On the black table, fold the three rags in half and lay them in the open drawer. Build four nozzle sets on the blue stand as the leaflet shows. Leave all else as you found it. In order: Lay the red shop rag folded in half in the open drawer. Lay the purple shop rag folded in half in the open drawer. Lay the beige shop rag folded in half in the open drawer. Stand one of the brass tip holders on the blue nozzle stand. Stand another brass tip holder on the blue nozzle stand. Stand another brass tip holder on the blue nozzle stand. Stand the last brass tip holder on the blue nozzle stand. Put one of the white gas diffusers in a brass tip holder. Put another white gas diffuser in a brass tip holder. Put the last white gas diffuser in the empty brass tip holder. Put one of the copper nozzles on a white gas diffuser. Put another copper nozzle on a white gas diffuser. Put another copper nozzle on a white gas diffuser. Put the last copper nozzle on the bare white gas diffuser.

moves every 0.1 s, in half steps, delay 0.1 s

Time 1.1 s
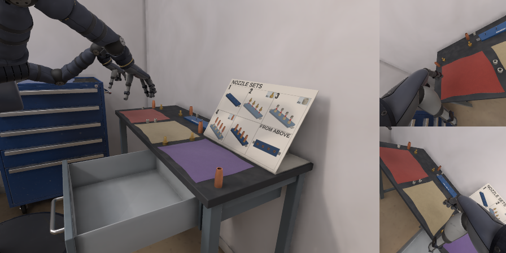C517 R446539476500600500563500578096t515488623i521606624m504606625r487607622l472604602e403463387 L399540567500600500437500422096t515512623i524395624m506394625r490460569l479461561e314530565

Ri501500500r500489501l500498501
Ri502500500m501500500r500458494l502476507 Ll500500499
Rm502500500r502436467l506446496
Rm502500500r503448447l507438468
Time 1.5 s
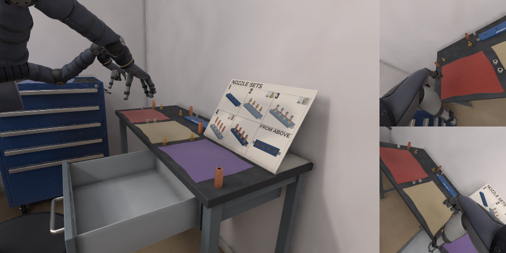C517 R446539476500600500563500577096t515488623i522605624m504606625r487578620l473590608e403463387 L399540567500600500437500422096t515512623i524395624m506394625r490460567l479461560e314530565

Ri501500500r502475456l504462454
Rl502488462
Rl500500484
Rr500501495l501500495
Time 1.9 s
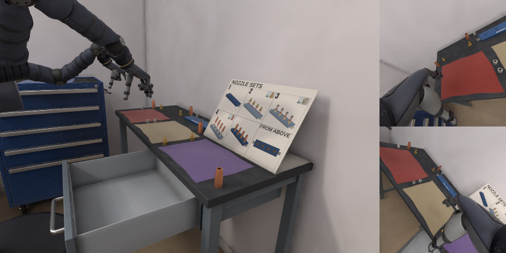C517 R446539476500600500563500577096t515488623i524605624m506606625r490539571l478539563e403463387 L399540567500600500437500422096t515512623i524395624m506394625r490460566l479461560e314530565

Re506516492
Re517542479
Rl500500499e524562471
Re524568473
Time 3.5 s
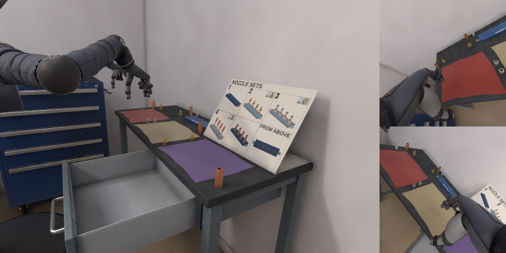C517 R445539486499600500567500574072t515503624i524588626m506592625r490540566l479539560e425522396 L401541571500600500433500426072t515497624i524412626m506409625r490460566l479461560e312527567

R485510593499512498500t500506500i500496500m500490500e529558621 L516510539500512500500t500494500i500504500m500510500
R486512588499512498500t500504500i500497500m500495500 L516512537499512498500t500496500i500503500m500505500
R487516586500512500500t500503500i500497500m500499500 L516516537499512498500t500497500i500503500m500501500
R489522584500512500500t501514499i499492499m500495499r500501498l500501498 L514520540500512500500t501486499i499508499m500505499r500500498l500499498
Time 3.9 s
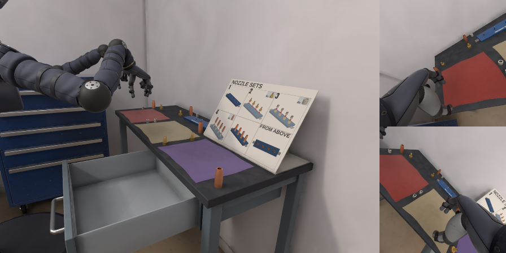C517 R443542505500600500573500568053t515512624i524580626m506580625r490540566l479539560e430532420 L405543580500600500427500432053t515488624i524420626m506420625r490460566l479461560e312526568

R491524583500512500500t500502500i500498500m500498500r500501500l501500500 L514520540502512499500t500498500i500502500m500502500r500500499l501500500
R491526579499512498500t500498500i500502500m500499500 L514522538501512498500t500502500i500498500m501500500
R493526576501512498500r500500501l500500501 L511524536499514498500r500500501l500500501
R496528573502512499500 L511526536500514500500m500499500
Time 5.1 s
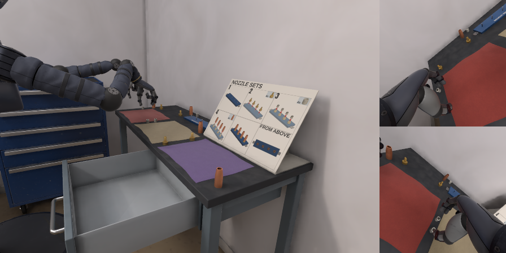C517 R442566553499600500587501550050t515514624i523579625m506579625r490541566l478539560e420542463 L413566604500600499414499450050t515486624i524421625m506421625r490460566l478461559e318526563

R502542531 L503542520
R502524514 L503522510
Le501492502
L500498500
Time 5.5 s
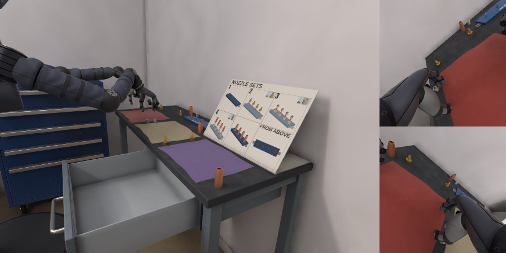C517 R442572557500600500586500550050t515514624i523579625m506579625r490541566l478539560e418543466 L414572606500600500414500450050t515486624i524421625m506421625r490460566l478461559e320526561

hold
hold
R502512499 L502512499
R502524501 L502526499
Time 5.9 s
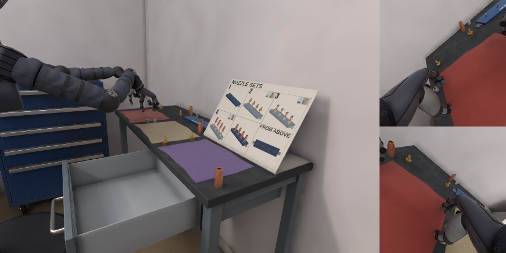C517 R442572557500600500586500550050t515514624i523579625m506579625r490541566l478539560e418544465 L414572607500600500414500450050t515486624i524421625m506421625r490460566l478461559e320526561

R504536501 L504538499e510502491
R504540501 L504542499e514498490
R504538499 L502534501e514498490
R502528499 L502528499e512502491
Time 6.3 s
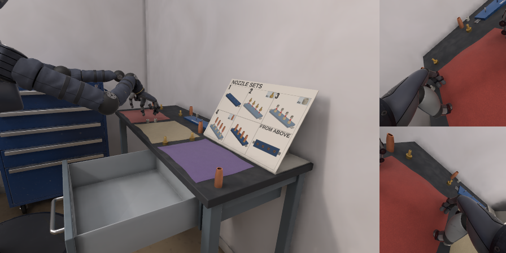C517 R443580557500600500586500550050t515514624i523579625m506579625r490541566l478539560e417546465 L414580607500600500414500450050t515486624i524421625m506421625r490460566l478461559e322526559

R500520500 L500520500500500500500e509500494
R498514501 L500514500
R498510501 L500508500
hold
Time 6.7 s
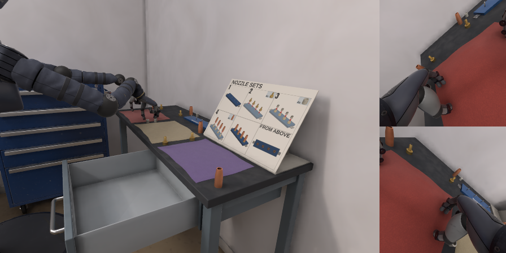C517 R444583557500600500586500550050t515514624i523579625m506579625r490541566l478539560e416548464 L415583607500600500414500450049t515486624i524421625m506421625r490460566l478461559e324526557

R500504500
Rm501500500
hold
Lm501499500
Rt500505500i500496500m500496500 Lt500495500i500504500m501503500
Ri500495500 Lt500494500i500505500m500504500
Rm500495500 Lm500505500
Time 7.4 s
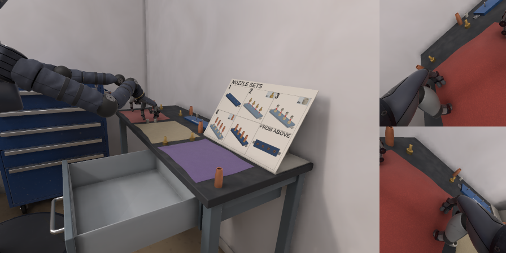C517 R444583557500600500586500550048t515515624i523579626m507578625r490541566l478539560e416548464 L415583607500600500414500450048t515485624i524422625m507422625r490460566l478461559e324526557

Rt500504500i500495500m500495500 Lt500495500i500505500m500505500
Rt500504500i500495500m500495500 Li500505500m500504500
Rt500504500i500494500m500495500 Lt500496500i500506500m500504500
Rt500505500i500494500m500495500 Lt500495500i500506500m500504500
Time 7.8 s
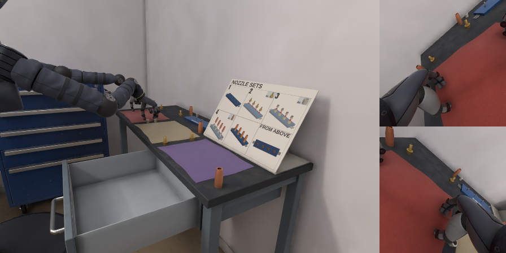C517 R444583557500600500586500550041t515518624i524574626m507574625r490541566l478539560e416548464 L415583607500600500414500450040t515482624i524424626m507428625r490460566l478461559e324526557

Rt500505500i500494500m500495500 L498506501i500507499m500504500
Rt500505500i500493500m500495500 Lt500495500i500508499m500504500
Rt500505500i500493500m500494500 Lt500495499m500504500
Rt500505500i500492499m500494500 Lt500494500i500505500m500504500
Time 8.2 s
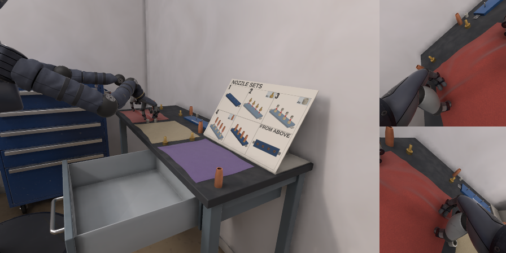C517 R444583557500600501586500550032t515522625i524569626m507569626r490541566l478539560e416548464 L415583607500600500414500450031t515479625i524432625m507433625r490460566l478461559e324526557

Rt500505500i500491499m500494500 Li500504500m500504500
Rt500505500i500491499m499494500 Lt500499500i500504500m500505500
Rt500506500i500493500m499494500 Li500505500m500505500
Rt500506500i500493500m500494500 Li500504500m500505500
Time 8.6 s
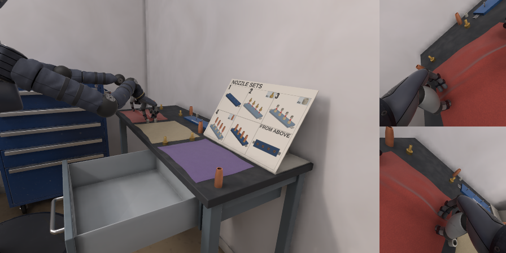C517 R444583557500600501586499550018t515528625i524560626m506561626r490541566l478539560e416548464 L414583607500600500414500450025t515478625i524437625m507439625r490460566l478461559e324526557

Rt500506500i499493500m500494500 Li500505500m500505500
Rt500507499i499492499m500494499 Li500505500m500505500
Rt500507499i499492499m500494499 Li500506500m500505500
Rt500507500i500493499m500494500 L500506500i499507500m500505500
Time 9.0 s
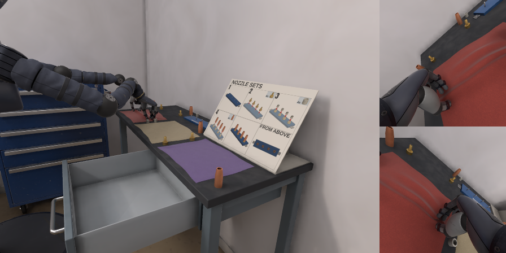C517 R444583557500600501586500550007t515533625i524554626m506555625r490541566l478539560e416548464 L415583607500600500414500450021t515478625i524440626m507444625r490460566l478461559e324526557

Ri500493498m500495500 Li499504499m500505500
Rt500502499m500494499 Li499502499m500505500
Rt500512496i498494498m499494497 Lm500505500
Rt502528489i496489495m498487493r500500497l501500498 Lt500490498i499508498m499503498
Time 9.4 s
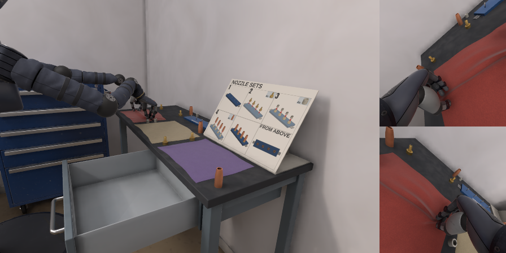C517 R444583557500600501586500550002t515533626i524547625m507552626r490541566l478539560e416548464 L415583607501600500414501450016t515477625i524442626m507450625r490460566l478461559e324526557

R498508499t505541481i494484492m498481489 Lt502475493i497515495m499508494r500500497l501500498
Rt506544477i492481490m499480487r500500497l501500497 Lt504463485i496522491m498514490
Rm501481488r500500497 Lt504467485i496519491m498514491r500500497l501500497
Rr500500497l501500498 Lr500500497
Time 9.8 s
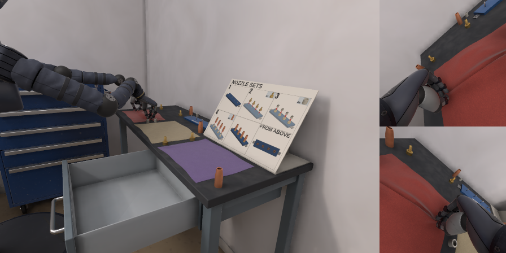C517 R444583557500600501586499550000t516536625i525549625m505551626r490540563l479539557e417548464 L415584607500600500414500450000t515464622i519451623m506455622r490460564l479461558e324526557

Rr500500497l500500498 Li500516492r500500497l501500498
Rr500500497l500500498 Lt504470485i497517492m498515491r500500497l501500498
Rl500500498 Lt503469485i496518492r500500497l500500498
Rr500501497l500501498 Lt503469485i496518492m498515491l500500498
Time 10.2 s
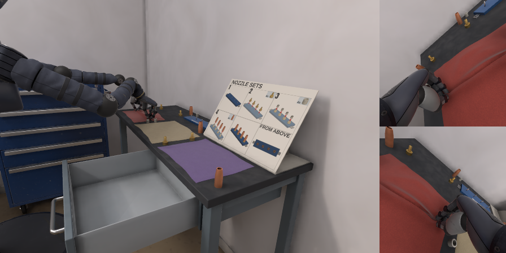C517 R444583557500600501587499550000t516536625i525549625m506551626r490540560l479540554e417548464 L414584607500600500414500450000t517463622i523451624m506456622r490460561l479461555e324526557

Rl500501498 Lt503468484i494518492r500499497l500500498
Rl500501498 Lt503467484l500499498
Rr500501498 Li494518491m498514491
Rl500501499 Lt504466483r500499499l500499499
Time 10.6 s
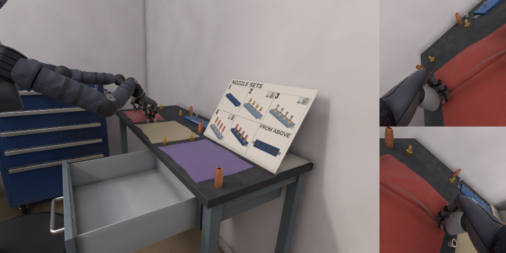C517 R444583557500600501587499550000t516536625i525549625m506551626r490541557l478541552e417548464 L415583607500600500414500450000t517464623i523453625m506457623r490459557l478460552e324526557

Rr500501499 Lt504465482i493518490l500499499
Rr499502499 Lr500499499
Lr499499499l500499499
Lr499499499
Lr499498499
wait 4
R498506499 L500502500
R498502499 L500498500
R498496499 L500490500
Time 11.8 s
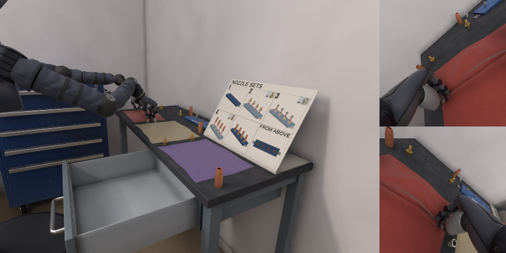C517 R444583557500600501586500550000t516536625i525549625m506551626r490543556l478542551e417548464 L415583607500600500414500450000t517463623i524453625m506457623r489457556l478458551e324526557

R498486499 L500482500e493486512
R499478498 L500476500
R500474500 L498474501
R500474500 L500474500
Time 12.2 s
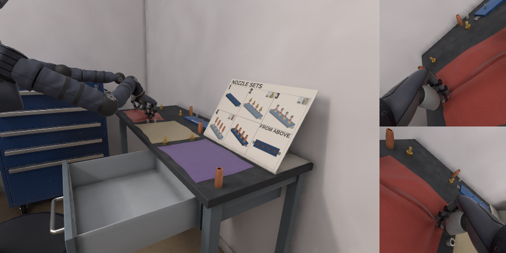C517 R443580557500600500586500550000t516536625i525549625m506551626r490543556l478542551e417546465 L415580607500600500414500450000t517463623i524453625m506457623r489457556l478458551e322524560

R500472500 L501472502
R500470500 L500470500
R500468500 L499468498
R500466500 L499466498
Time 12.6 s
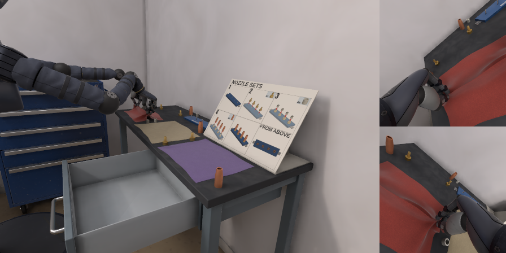C517 R444574557500600500586500550000t516536625i525549625m506551626r490543556l478542551e418544466 L415574607500600500414500450000t517463623i524453625m506457623r489457556l478458551e321521561

R500464500 L500464500
R500462500 L500462500
R500462500 L498462501
R500458500 L498458501
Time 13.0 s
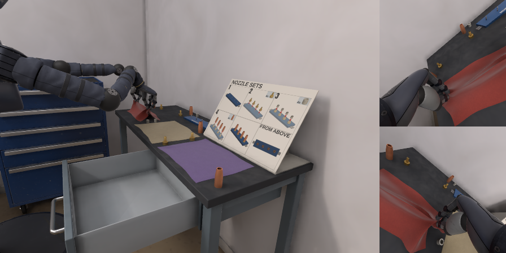C517 R444565557500600500586500550000t516536625i525549625m506551626r490543556l478542551e419541467 L415565607500600500414500450000t517463623i524453625m506457623r489457556l478458551e320517563

R498456501 L500456500
R498454501 L500454500
R500454500 L500454500
R500462500 L499462498e501476502
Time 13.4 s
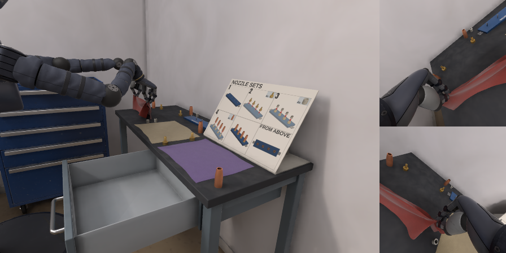C517 R444555557500600500586500550000t516536625i525549625m506551626r490543556l478542551e420536469 L415555607500600500414500450000t517463623i524453625m506457623r489457556l478458551e320513563

R500472500 L499472498e501478502
R500486500 L500486500
L500494500
hold
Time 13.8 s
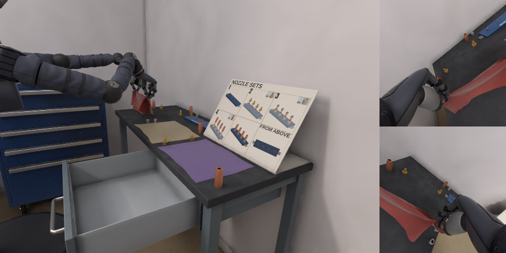C517 R444551557500600500586500550000t516536625i525549625m506551626r490543556l478542551e420534470 L415552607500600500414500450000t517463623i524453625m506457623r489457556l478458551e320510563

hold
hold
hold
hold
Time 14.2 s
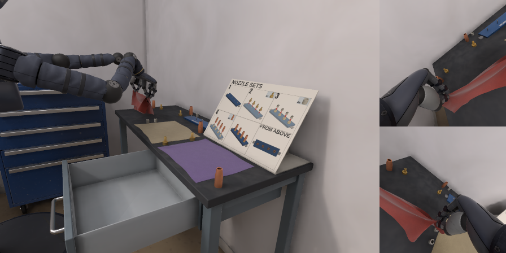C517 R444552557500600500586500550000t516536625i525549625m506551626r490543556l478542551e420534470 L415551607500600500414500450000t517463623i524453625m506457623r489457556l478458551e320510563

hold
hold
hold
L500500500
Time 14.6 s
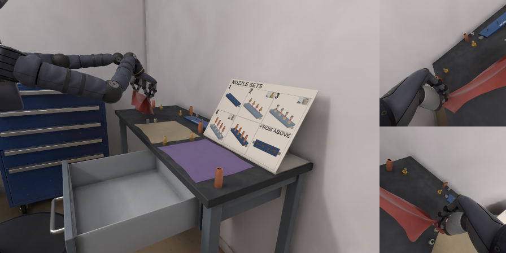C517 R444552557500600500586500550000t516536625i525549625m506551626r490543556l478542551e420534470 L415551607500600500414500450000t517463623i524453625m506457623r489457556l478458551e320510563

hold
hold
hold
hold
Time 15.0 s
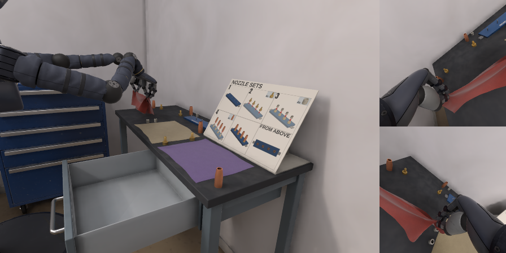C517 R444552557500600500586500550000t516536625i525549625m506551626r490543556l478542551e420534470 L415552607500600500414500450000t517463623i524453625m506457623r489457556l478458551e320510563

hold
hold
hold
hold
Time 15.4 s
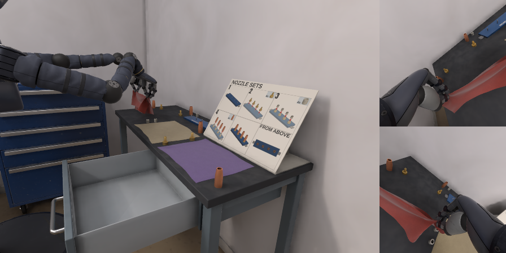C517 R444552557500600500586500550000t516536625i525549625m506551626r490543556l478542551e420534470 L415552607500600500414500450000t517463623i524453625m506457623r489457556l478458551e320510563

hold
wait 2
R496496499500496500500 L491496496500496500500
R489492499500492500500 L481492490500494500500
R485488500500490500500 L467488486500490500500
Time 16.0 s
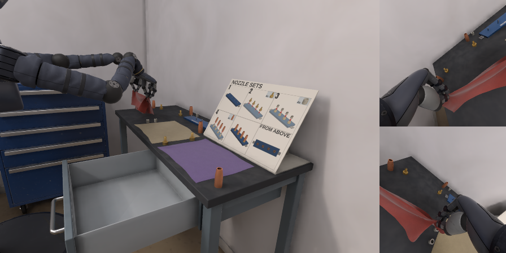C517 R443551557500600500585500553000t516536625i525549625m506551626r490543556l478542551e420534469 L413551606500600500415500448000t517463623i524453625m506457623r489457556l478458551e317510566

R481484499500486500500 L458486480500486500500
R479482499500484500500 L455484479498484501500
R479484499500484500500 L457484476498484501500
R481484499500484500500 L457484476500484500500
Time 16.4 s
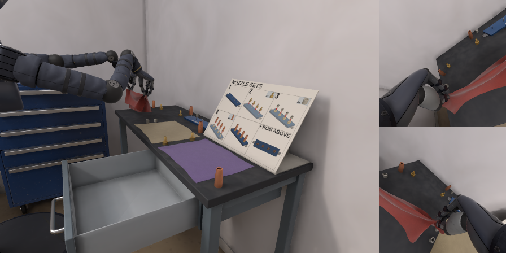C517 R438548557500600500579500561000t516536625i525549625m506551626r490543556l478542551e421534469 L404548602500600500421500439000t517463623i525453625m506457623r489457556l478458551e305511574

R481484499500484500500 L455484479500484500500e458488523
R481484499500484500500 L456484481498484501500
R481484499500484500500 L457482478498484501500i492518490
R481484499500484500500 L457484478499484502500
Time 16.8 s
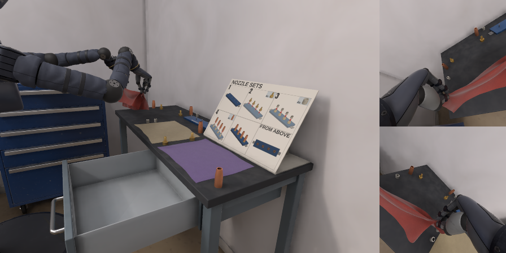C517 R435544557500600500571500570000t516536625i525549625m506551626r490543556l478542551e421533468 L394544597501600500429500429000t517463623i525453625m506457623r489457556l478458551e296509579

R481484499500484500500e505490497 L460484480501484502500
R484488500500486500500 L466488482500488500500
R488490501501490502500 L476490486498492501500
L486496493498494501500
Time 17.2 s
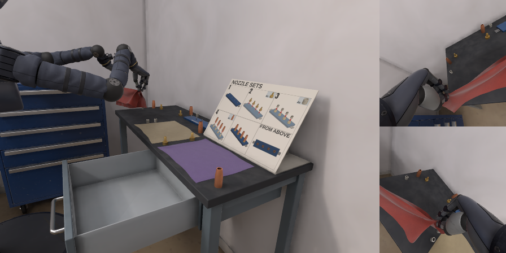C517 R431542557500600500564500577000t516536625i525549625m506551626r490543556l478542551e422532468 L387542594500600500436500423000t517462623i525452625m506457623r489457556l478458551e291508581

R498498501
L500500500501500502500
hold
hold
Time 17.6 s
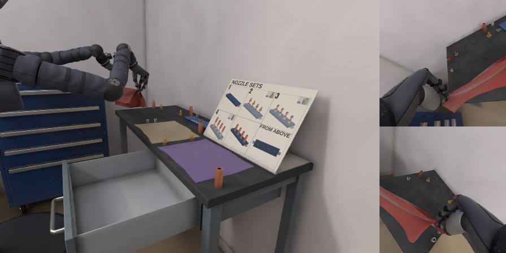C517 R431541557500600500563500577000t516536625i525549625m506551626r490543556l478542551e422532468 L386541593500600500437500423000t517462623i525452625m506457623r489457556l478458551e291508581

B500500497
B500500491
B500500482
B500500473
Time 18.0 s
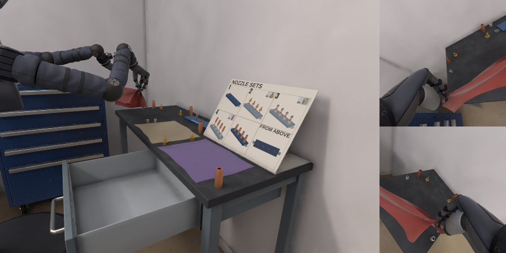C517 R433541554500600500565500576000t516536625i525549625m506551626r490543556l478542551e422532464 L390541591500600500435500424000t517462623i525452625m506457623r489457556l478458551e294508581

R503500495 L503500497 B500500464
B500500456
B500500449
L501500498 B500500443
